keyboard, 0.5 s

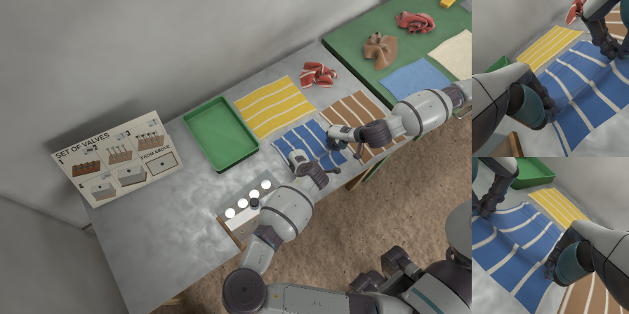R 343 1221 603, 0 100 -1, -71 1 70, 0, tips 20 46 154, 26 66 155, 5 62 154. L 182 1221 500, 1 100 1, 33 1 -94, 0, tips 19 -48 153, 30 -59 154, 6 -59 153. Base. Camera 1268, -6 91 42, 100 6 0

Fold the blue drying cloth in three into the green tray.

R> a12 r72 w19 i1 j1 L> a9 r72 w15 i1 q1
